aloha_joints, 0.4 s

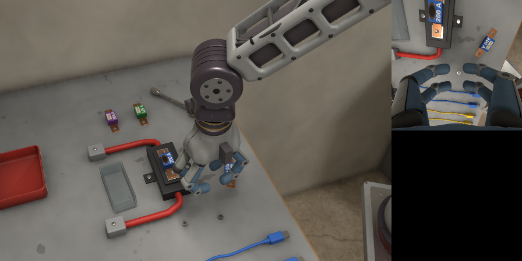R joints -10 10 121 -2 48 150, 733 64 79, 2 -2 -100, -75 -66 0, 20, tips 18 -18 130, 18 18 131, -18 19 131, -18 -18 130. Torso joints 307. Base. Camera 643 572 715, 16 -69 -70, -97 -23 0
[-0.168, 0.173, 2.118, -0.038, 0.833, 2.613, 0.16, 0.018, -0.018, 0.130, 0.018, 0.018, 0.131, -0.018, 0.019, 0.131, -0.018, -0.018, 0.130, 0.307, 0.000, 0.000, 0.000]

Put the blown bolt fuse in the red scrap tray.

[-0.111, 0.275, 1.967, -0.240, 0.819, 2.793, 0.16, 0.018, -0.018, 0.130, 0.018, 0.018, 0.131, -0.018, 0.019, 0.131, -0.018, -0.019, 0.131, 0.307, 0.000, 0.000, 0.000]
